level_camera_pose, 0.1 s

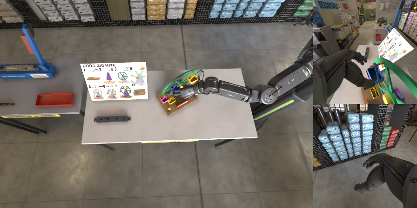R 1187 1099 1158, -53 78 33, 63 10 77, 56, tips 12 5 104, 20 73 105, 6 74 106, -8 34 55, -18 32 50. L 140 906 442, -30 81 50, 86 0 52, 55, tips 12 -5 105, 20 -73 106, 6 -73 105, -8 -34 55, -18 -33 50. Base. Camera 1228, 1 93 36, 100 -1 0
R797775540447578533563510577056t500500500i500500500m500500500r500500500l500500500 L535726360470581550586500552055t500500500i500500500m500500500r500500500l500500500 B500500500

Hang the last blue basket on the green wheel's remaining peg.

R797775540447578533563511577056 L540722353470581550586500551056l500500499
